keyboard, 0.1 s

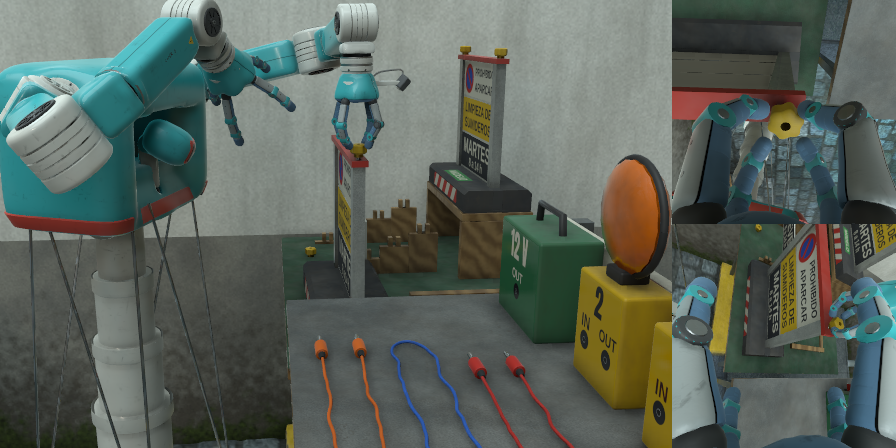R -143 115 1258, 31 61 73, 91 3 -41, 126, tips 0 -73 123, 72 0 123, 0 72 123, -72 0 123. L 39 196 1364, 1 100 1, 80 0 -60, 36, tips 0 24 124, 25 0 124, 0 -25 124, -25 0 123. Base. Camera 1300, 0 25 97, 100 0 0

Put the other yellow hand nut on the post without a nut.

L> a7 r8 w11 i1 q4 z11 thumb 0 4 0 index 3 0 0 middle 0 -4 0 ring -3 0 0
